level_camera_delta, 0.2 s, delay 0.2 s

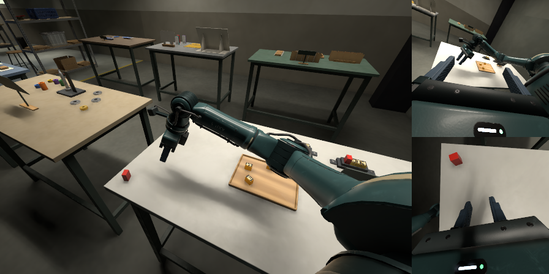R -139 411 434, -39 92 4, 12 1 99, 40. L -317 184 139, 70 7 71, 71 -21 -68, 110. Base. Head -25 38. Camera 503, 0 62 79, 100 0 0

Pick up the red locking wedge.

R394515476501494504500 L500500500 B500500500
